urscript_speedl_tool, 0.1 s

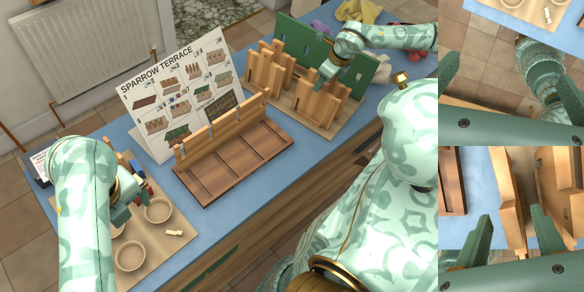R 331 811 782, -15 98 13, 65 0 76, 44. L -185 603 230, 0 100 0, 67 0 74, 110. Base. Camera 1005, 0 83 55, 100 0 0

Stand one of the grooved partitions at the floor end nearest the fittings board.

speedl(in_tool([-0.014, -0.004, 0.070, 0.00, 0.00, 0.00]), a=5) # right
rq_move(153) # right
speedl(in_tool([0.000, 0.000, 0.000, 0.00, 0.00, 0.00]), a=5) # left
rq_move(0) # left
set_base([0.000, 0.000, 0.00])
